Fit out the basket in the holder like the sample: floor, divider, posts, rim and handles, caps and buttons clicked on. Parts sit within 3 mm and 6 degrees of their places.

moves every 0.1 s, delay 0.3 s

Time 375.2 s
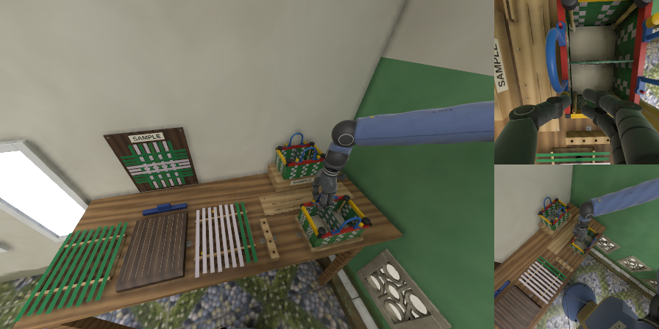C540 R581660371500600500511500401018t500479677i515520678m485519678e660528315

R499509499
R499511499
Rt500495503
Rt500493504
R499504496t500491505
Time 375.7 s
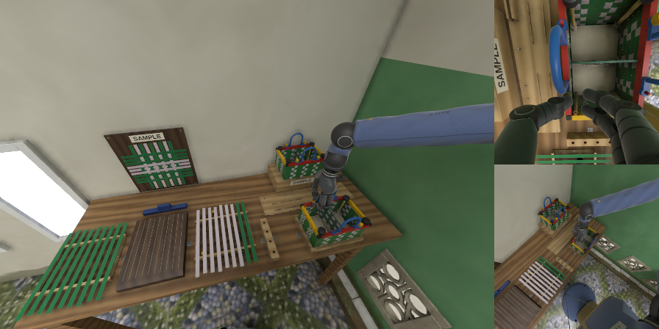C540 R581662372500600502510502401014t500483674i515520678m485519678e660529316

R499499496t500489506
R499496496t500489506
R499494497t500490504
Re499497500
R499497498t500498500
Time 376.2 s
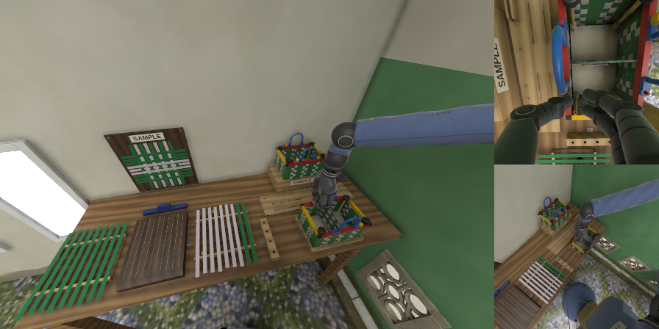C540 R581661371500600501511501401016t500481676i515520678m485519678e660529316

Rt500504498
Rt500506498
Rt500505498
hold
R498499500
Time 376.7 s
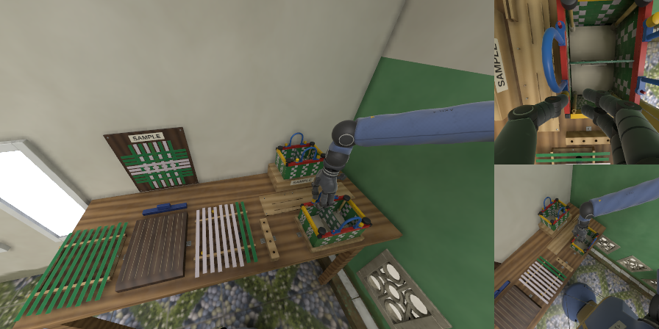C540 R581660371500600500511500401022t500475678i515520678m485519678e660528315

hold
R498499500
hold
R499499499
hold
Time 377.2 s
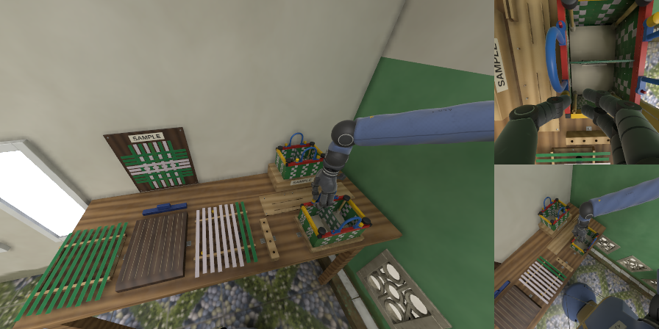C540 R580660371500600500511500401018t500479677i515520678m485519678e660528315

R499498499t500492500i500508500m500509501
R500497499500499500500t500491500i500509500
R498493499
R495486498m500504500
R485485496499500500500
R471493494498499500500
R458505491497499499500e474501530
R450513490497499499500e466504537
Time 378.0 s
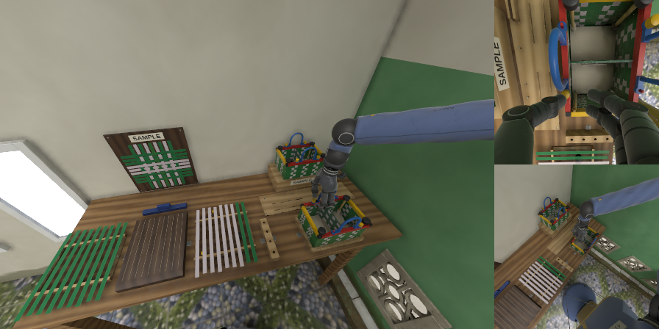C540 R580657371500600500511500401035t500470677i515528678m485528679e660527315

R446515489496499499500e462506539
R445516488496498500500e460509538
R446515489496498500500e459511536
R447515489496499500500e458512534
R446516488496499500500
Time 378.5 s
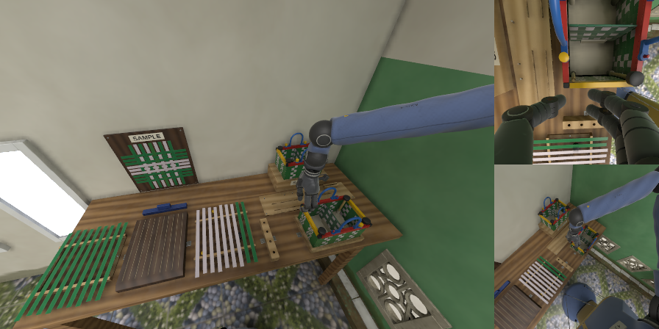C540 R559660367501600495513495401036t500470677i515529678m485528678e645526331

R446516489496498500500
R446516489496498500500
R446516489496499500500e452517526
R445516489496499500500e450517524
R446516488496498499500e448519523
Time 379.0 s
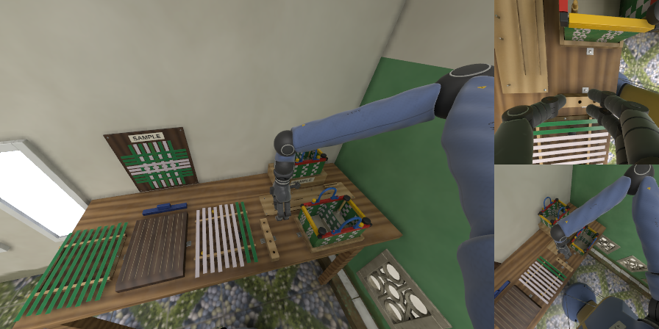C540 R531669361502599488516487402036t500470677i515529678m485528678e621533350

R448516489497498500500e451520519
R450516489497499500500
R457518489497499500500
R466518490
R477518492499500500500
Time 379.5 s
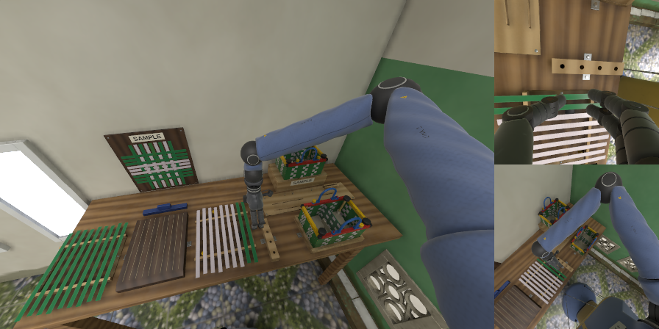C540 R501680356504598480519479404036t500470677i515529678m485528678e588545364

R487516494
R494511496
R498505497
R499500499
R499499499
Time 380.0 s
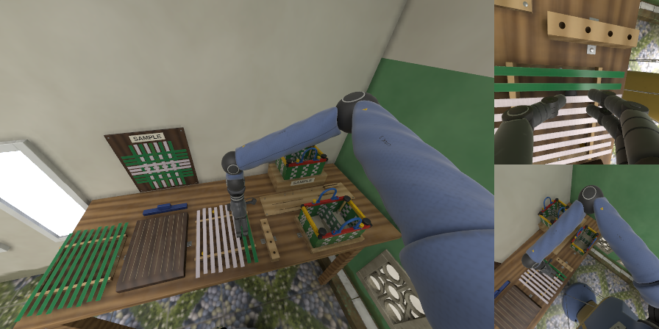C540 R489689352505597477519476405036t500470677i515529678m485528678e578552367

hold
R499503499500499500500
R500512499
R500516498499500500500
R499515499
R501509500
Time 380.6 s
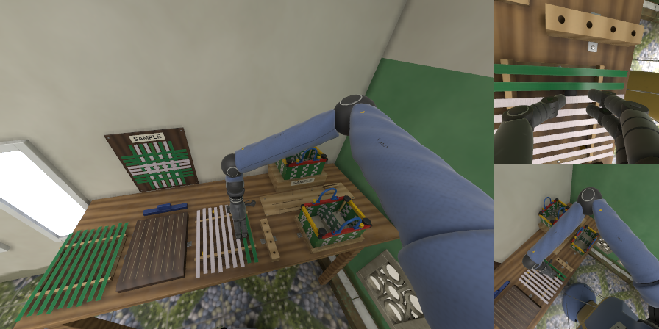C540 R488691352505597477520476405036t500470677i515529678m485528678e577555367

R505503500
R507499500
R507499500
R503499500e502496499
R495499499
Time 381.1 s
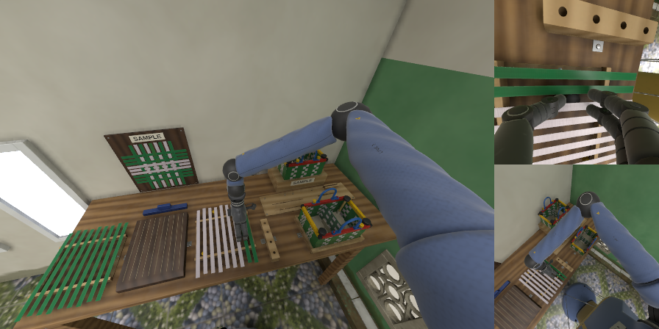C540 R490697352505597476519475405036t500470677i515529678m485528678e578559367

R488499497
R485498496
R486499496
R487499496
R487499496
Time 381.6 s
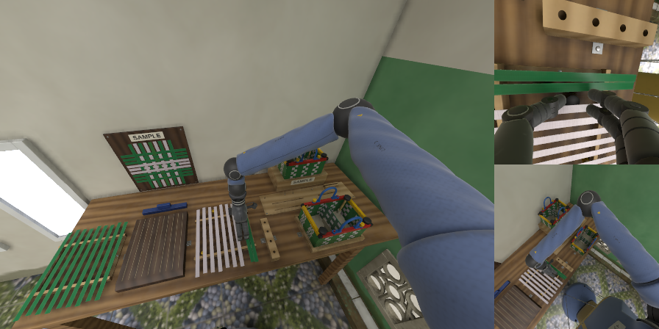C540 R489695352505597476519475405036t500470677i515529678m485528678e576556367

R487499497
R491495498
R498487499
R504486500504500501500
R508493501511500503500
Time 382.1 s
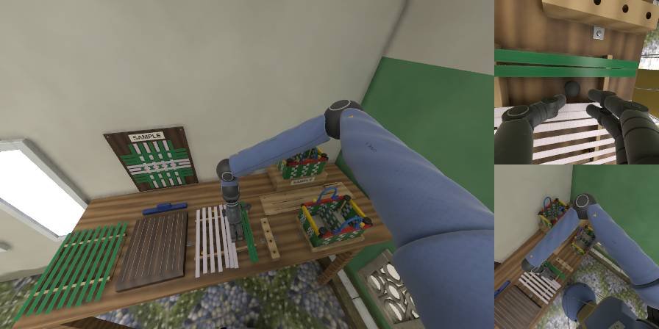C540 R482696350505597476520475405036t500470677i515529678m485528678e571558368

R509501501515500503500
R509504501516500503500
R506503501513500503500
R503501500
hold
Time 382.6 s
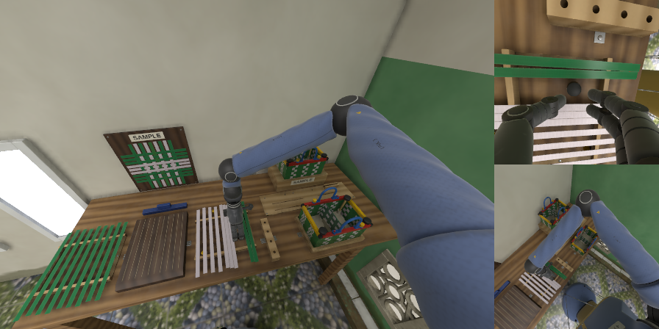C540 R484692351502599488520488403036t500470677i515529678m485528678e575554367

hold
hold
R499500498e500500500
R499502498e498501501
R499503499
R499504499
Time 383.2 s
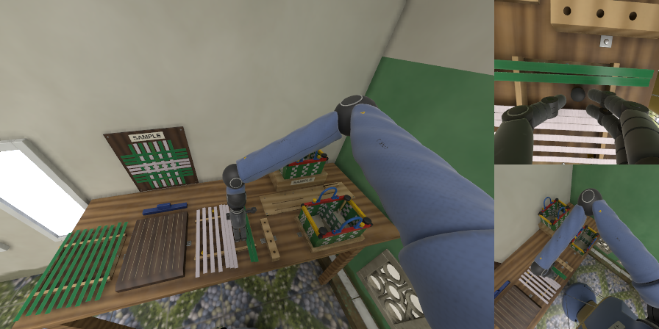C540 R486694352500600500520500402036t500470677i515529678m485528678e578554367

R500505499
R500503499
R499503499
R499504499
R499504499
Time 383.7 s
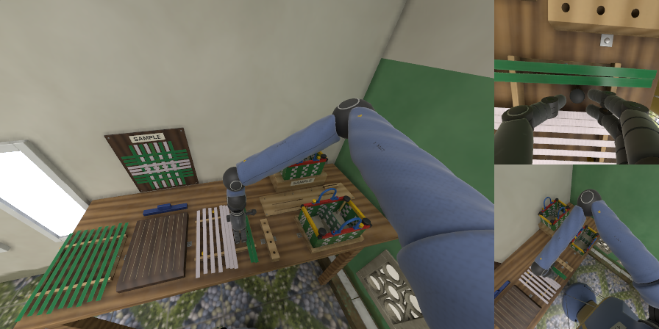C540 R486697352500600500520500402036t500470677i515529678m485528678e577556367

R499504499
R499504499
R499504499
R499503499
R499503499
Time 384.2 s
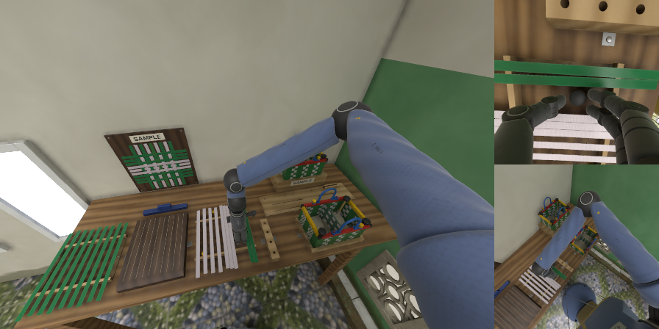C540 R486700352500600500520500402036t500470677i515529678m485528678e577558367

R499503499
R499503499
R499502499
R500502499
R500502499
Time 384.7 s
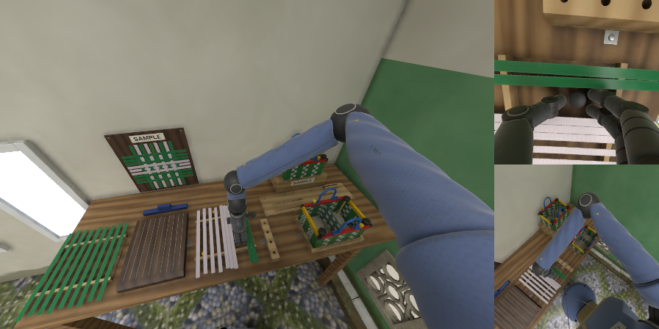C540 R486702352500600500520500402036t500470677i515529678m485528678e577560367

R499499499
hold
hold
hold
hold
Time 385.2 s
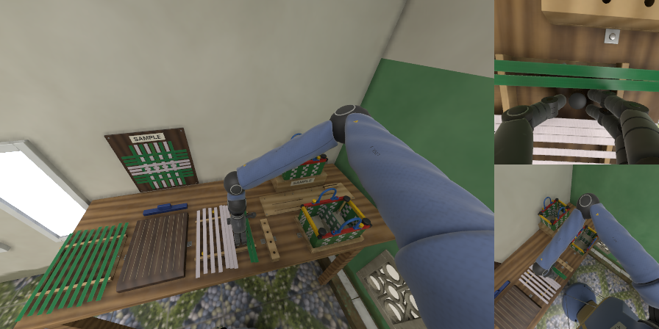C540 R486703352500600500520500402036t500470677i515529678m485528678e577561367

hold
R500499499t500506500i500495500m500494500
hold
Ri500495500
Rt500506500i500495500m500494500
Rt500506500i500495500m500494500
Rt500501500i500495500m500499500
R500499499500500499500t500504498i500498499m500497498
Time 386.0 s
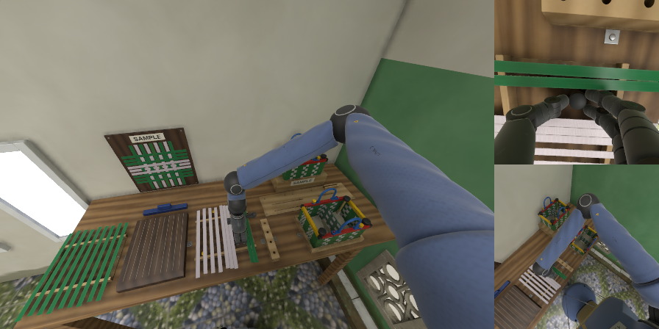C540 R487703352500600500520500402025t500475677i515523678m485523678e577561367

Rt500508497i500495498m500493498
Rt500513495i500492497m500490497
Rt500513495i500491497m500490497
Ri500491497
hold
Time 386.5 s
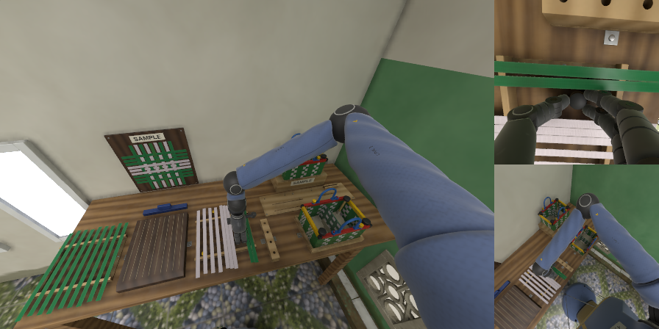C540 R487703352500600500520500402022t500477677i515522678m485521678e576561367

R499497499t500512496m500490496
R499490499
R499484499
R499479499
R499479499
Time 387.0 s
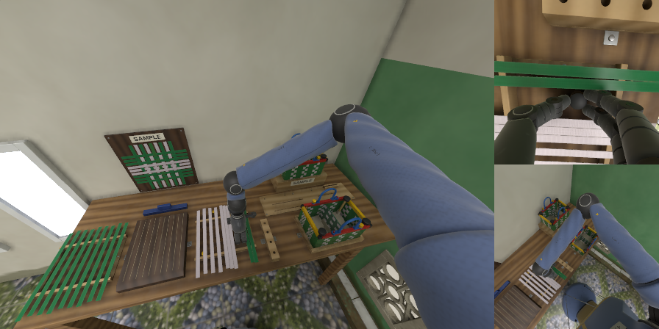C540 R487702352500600500520500402021t500478676i515522678m485521678e576561367

R499487500
hold
hold
R498499499
hold
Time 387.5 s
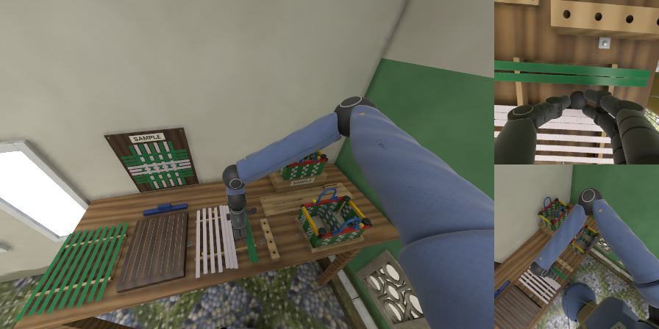C540 R487694352500600500520500402021t500478676i515522678m485521678e578555367

R499498499
R505492500500501500500
R512484502501503500500
R526478505501505500500e531482493
R539476508500507500500e543478489
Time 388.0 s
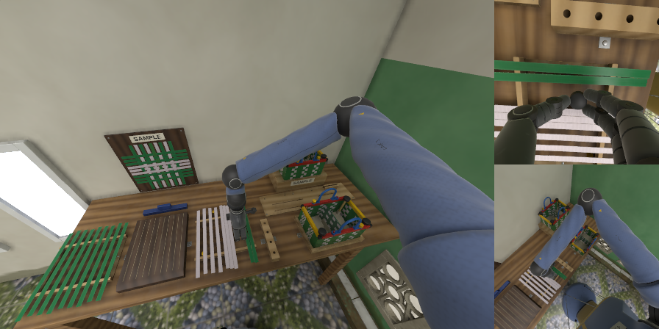C540 R487694352500600500520500402021t500478676i515522678m485521678e578555367

R547477509500508500500
R550477511500509500500
R551479511500509500500
R551477512500510499500e553482476
R550478510500510499500e550482474
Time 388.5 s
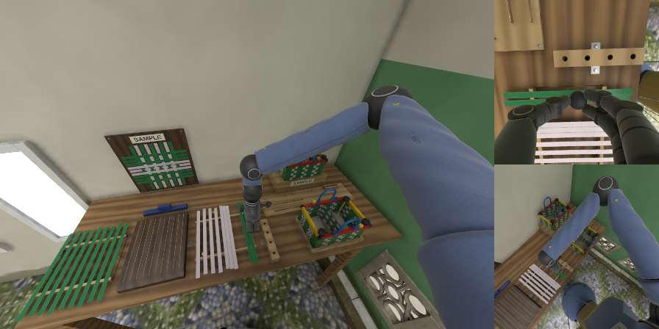C540 R507683356500600501507501400021t500478676i515522678m485521678e601545360

R550477511500510499500e551483471
R550478510500510499500e551486469
R550478511500510499500e547487468
R550478512501509500500e545486465
R550478511500509500500
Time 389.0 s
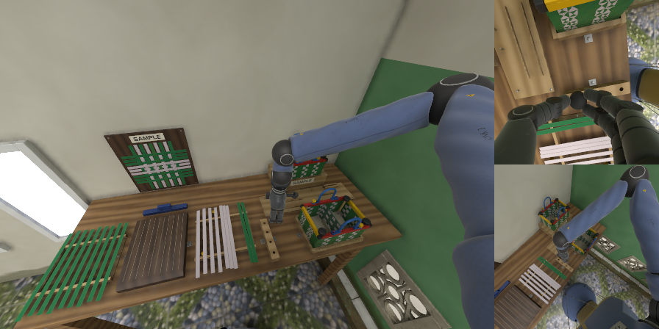C540 R532672361500600501491501400021t500478676i515522678m485521678e623536349

R549479510500509499500
R546481510500508499500
R540489509500506499500
R533497507500505499500e521501479
R521506504500504499500e513503488
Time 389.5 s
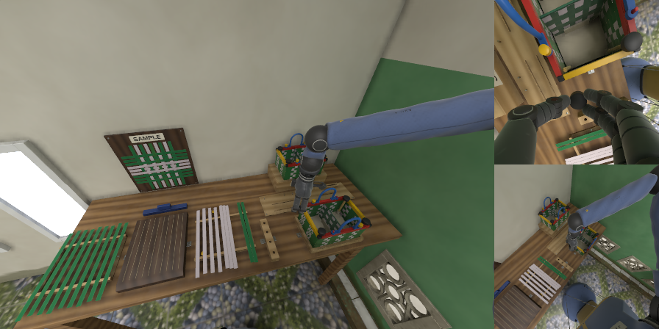C540 R558661367500600501475501403021t500478676i515522678m485521678e646530331

R509511502
R502510499501501499500
R499504499
hold
hold
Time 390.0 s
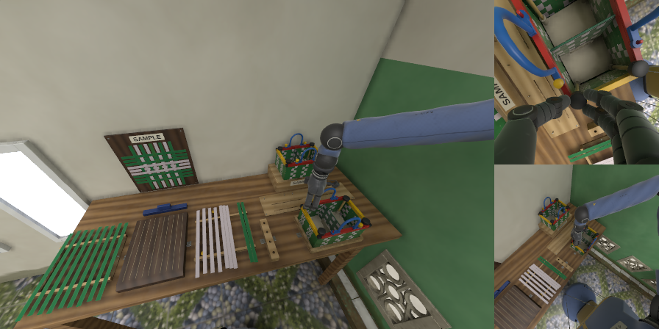C540 R571663370500600501468501405021t500478676i515521678m485521678e655530322

hold
R498499500
R496500501
R496501500
R497501499
R499501499
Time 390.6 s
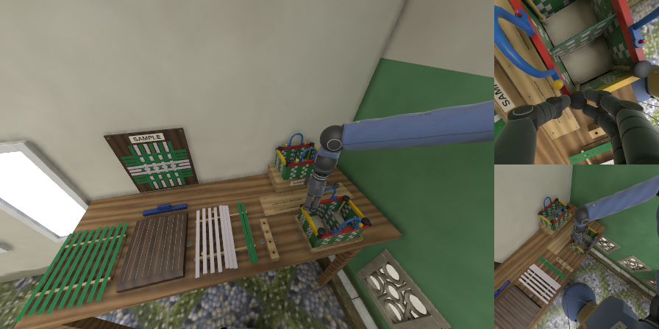C540 R571664370500600502468502405021t500478676i515521678m485521678e655531322

R499502499i500490496m500490497
R499502499
R499502499
R499502499
R498502498
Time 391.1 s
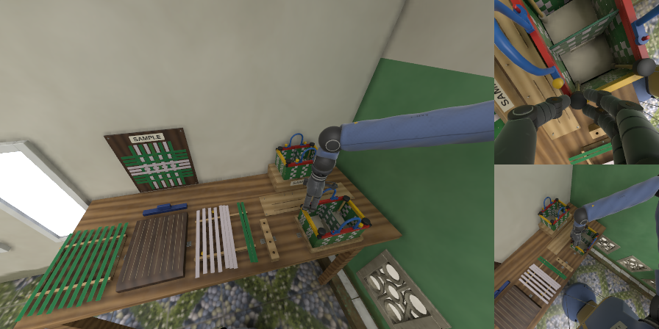C540 R570665371500600502468502405021t500478676i515521678m485521678e654532323

R499501499
R499500499
hold
hold
Rt500511496i500492497m500491497
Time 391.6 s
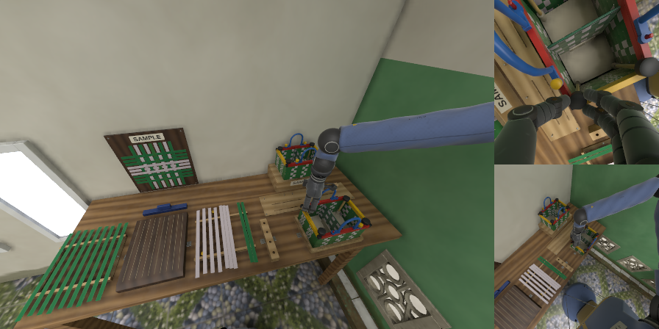C540 R570667370500600502468502405021t500478676i515521677m485521678e654533323

Rt500505499i500496499m500496499
R499498499t500499500i500501500m500501500
Rt500498500i500502500m500502500
Rt500497500i500503500m500503500
Rt500497500i500503500m500503500
Ri500503500m500503500
hold
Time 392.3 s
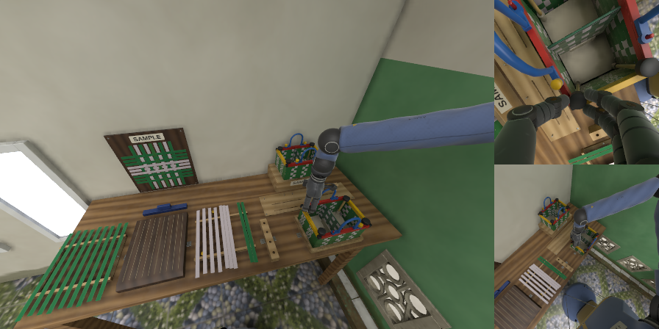C540 R570667370500600502468502405025t500475677i515523678m485523678e654533323

hold
hold
R499498499t500499500
R499492499
R498483498499500500500
R496483492
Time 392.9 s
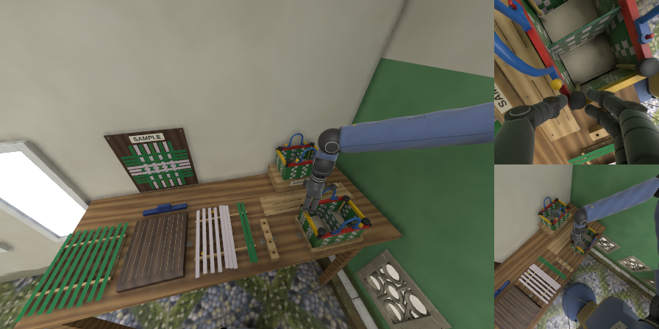C540 R570667370500600502468502405031t500473677i515526678m485526678e654533323

R493490483499500500500
R492498481499500500500e502499498
R493502484
R496504490
R498506495
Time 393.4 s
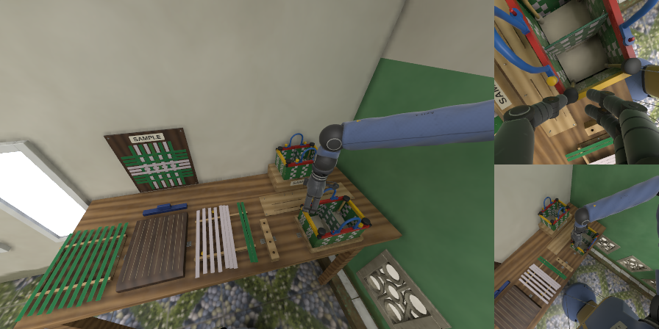C540 R568662365500600501468501405032t500472677i515526678m485526678e655531322

R499506499
R500507499
R500509499
R500511499t500497501
R500511499
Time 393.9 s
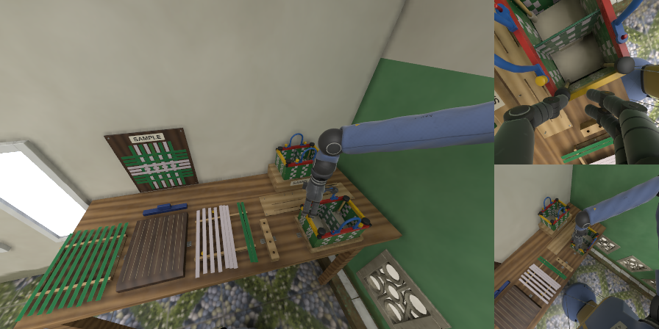C540 R567664364500600501468501405030t500474676i515526678m485526678e655532323

R500510498t500494503
R499506497t500492504
R499501496t500491505
R498497497t500491505
R498495498t500492503
